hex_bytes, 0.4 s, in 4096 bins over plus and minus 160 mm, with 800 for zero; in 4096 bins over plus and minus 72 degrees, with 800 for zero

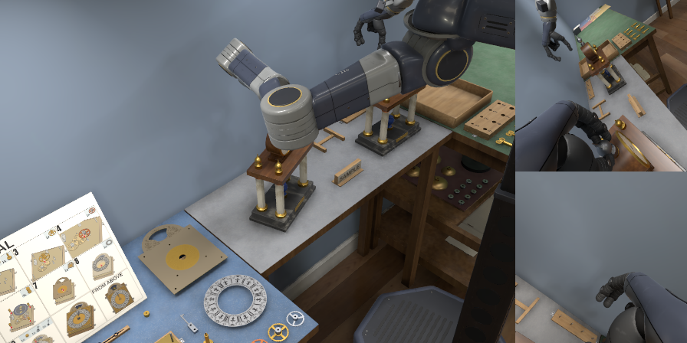R 296 755 1507, 0 100 0, -68 0 73, 56, tips 15 11 125, 24 82 125, 6 82 125, -10 40 66, -22 39 59. L 4 756 1137, 0 100 0, -69 0 -72, 15, tips 16 -31 124, 25 -61 126, 6 -61 125, -10 -41 58, -21 -40 52. Base. Camera 1889, -4 63 77, 100 7 0

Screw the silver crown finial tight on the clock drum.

7FB8038028008008006898008008008008008008008008008008008008008008007F97F88028087FECB9FF68008008008008008008008008007FB7F67F1800800800800800800
